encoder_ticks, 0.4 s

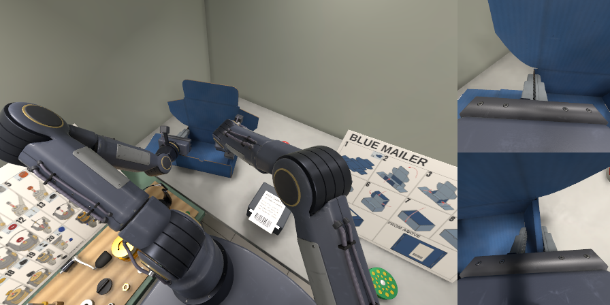R joints -57 74 -3 62 -34 45 60, 458 290 39, 41 13 -90, 29 -96 0, 28. L joints 94 36 44 129 -35 -47 -27, 413 497 76, 90 31 -30, 32 -95 -1, 2. Torso joints 440. Base. Head 33 52. Camera 33 42 666, 52 33 -79, 54 -84 0
1401,2887,2014,2758,1658,2560,2729,28,3121,2453,2548,3515,1653,1509,1742,2,440,0,0,2048,2422,2639

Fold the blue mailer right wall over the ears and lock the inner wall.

1408,2872,2006,2792,1655,2538,2736,7,3123,2486,2543,3513,1618,1489,1736,0,438,0,0,2048,2422,2639
